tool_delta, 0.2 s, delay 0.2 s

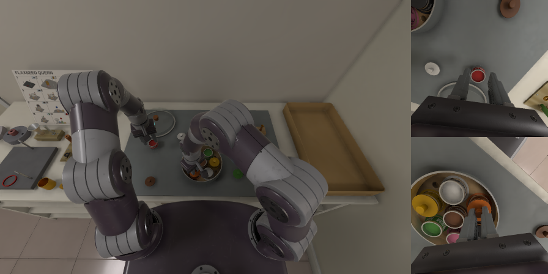R -54 718 315, -1 100 1, -71 0 -70, 13. L -268 656 441, 0 100 1, -95 0 -30, 38. Base. Head 0 55. Camera 792, 0 82 57, 100 0 0

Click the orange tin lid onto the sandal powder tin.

R502500508500500500487 L499500500500500500500 B500500500
